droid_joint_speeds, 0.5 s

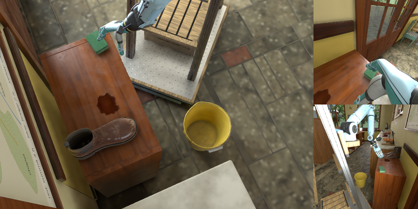R joints -29 49 -17 146 64 -31 74, 551 -122 984, 47 -5 -88, -28 -96 -10, 96, tips 15 -12 123, 21 106 124, 4 106 125, -13 107 122, -28 104 102. Torso joints 827. Camera 1162 286 2402, -30 -9 -95, -36 93 2

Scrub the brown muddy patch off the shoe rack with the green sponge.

[0.11, 0.33, -0.19, -0.16, 0.47, 0.22, -0.36, 0.00, 0.000, 0.000, 0.000, 0.000, 0.000, 0.000, 0.000, 0.000, 0.000, 0.000, 0.000, 0.000, 0.000, 0.000, 0.000, 0.000]
